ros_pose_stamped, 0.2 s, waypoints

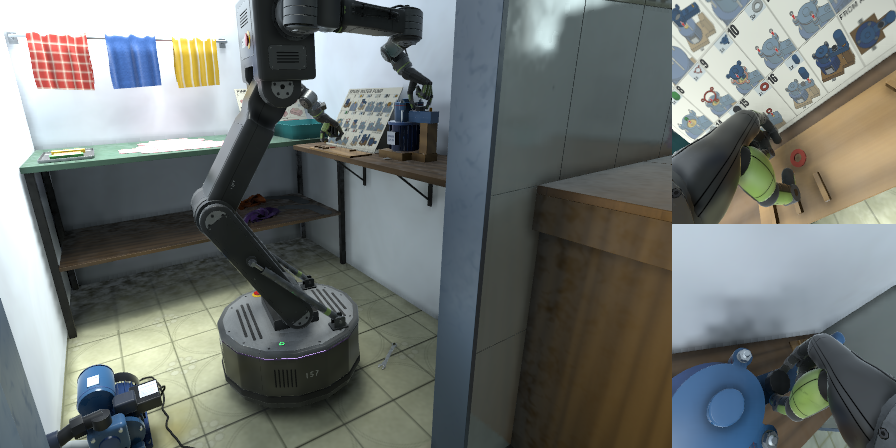R 558 25 958, 1 0 -100, 78 -63 1, 18, tips 13 23 124, 15 69 125, 6 43 65, -10 41 58, -21 40 52. L 380 480 791, -1 1 -100, -99 -15 1, 23, tips 16 -21 106, 17 -73 107, 6 -44 74, -10 -41 66, -21 -39 60. Base. Camera -316 -1296 1027, 35 88 -32, 93 -38 -3
right_pose: {position: {x: 0.5581, y: 0.0245, z: 0.9577}, orientation: {x: 0.902, y: 0.432, z: 0.005, w: 0.004}}
right_gripper: {position: 0.0184}
right_thumb: {thumb_x: 0.0129, thumb_y: 0.0227, thumb_z: 0.1243}
right_index: {index_x: 0.0153, index_y: 0.0688, index_z: 0.1254}
right_middle: {middle_x: 0.0064, middle_y: 0.0434, middle_z: 0.0649}
right_ring: {ring_x: -0.0097, ring_y: 0.0408, ring_z: 0.0578}
right_little: {little_x: -0.0211, little_y: 0.0400, little_z: 0.0522}
left_pose: {position: {x: 0.3802, y: 0.4796, z: 0.7910}, orientation: {x: -0.758, y: 0.652, z: 0.004, w: 0.000}}
left_gripper: {position: 0.0228}
left_thumb: {thumb_x: 0.0163, thumb_y: -0.0205, thumb_z: 0.1062}
left_index: {index_x: 0.0168, index_y: -0.0729, index_z: 0.1072}
left_middle: {middle_x: 0.0064, middle_y: -0.0436, middle_z: 0.0740}
left_ring: {ring_x: -0.0095, ring_y: -0.0406, ring_z: 0.0664}
left_little: {little_x: -0.0213, little_y: -0.0392, little_z: 0.0600}
base: {forward: 0.0000, left: 0.0000, turn_left: 0.000}

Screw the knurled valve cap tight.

right_pose: {position: {x: 0.5602, y: 0.0240, z: 0.9580}, orientation: {x: 0.826, y: 0.564, z: 0.005, w: 0.003}}
right_gripper: {position: 0.0235}
right_thumb: {thumb_x: 0.0139, thumb_y: 0.0177, thumb_z: 0.1243}
right_index: {index_x: 0.0154, index_y: 0.0726, index_z: 0.1253}
right_middle: {middle_x: 0.0064, middle_y: 0.0435, middle_z: 0.0661}
right_ring: {ring_x: -0.0095, ring_y: 0.0406, ring_z: 0.0583}
right_little: {little_x: -0.0206, little_y: 0.0398, little_z: 0.0530}
left_pose: {position: {x: 0.3803, y: 0.4792, z: 0.7915}, orientation: {x: -0.758, y: 0.652, z: 0.004, w: 0.001}}
left_thumb: {thumb_x: 0.0163, thumb_y: -0.0203, thumb_z: 0.1062}
left_index: {index_x: 0.0166, index_y: -0.0734, index_z: 0.1071}
left_middle: {middle_x: 0.0064, middle_y: -0.0436, middle_z: 0.0738}
left_ring: {ring_x: -0.0095, ring_y: -0.0406, ring_z: 0.0665}
left_little: {little_x: -0.0212, little_y: -0.0392, little_z: 0.0601}
